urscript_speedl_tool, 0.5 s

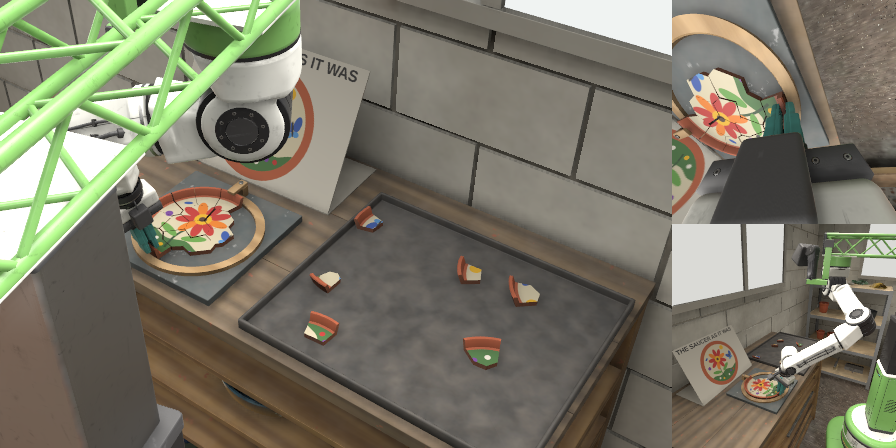R -346 1069 1250, 16 98 13, -75 21 -62, 7. Base. Camera 1970, 0 63 77, 100 -1 0

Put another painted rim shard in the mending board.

speedl(in_tool([-0.001, 0.006, 0.011, 0.15, 0.00, 0.00]), a=5)
rq_move(255)
set_base([0.000, 0.000, 0.000])
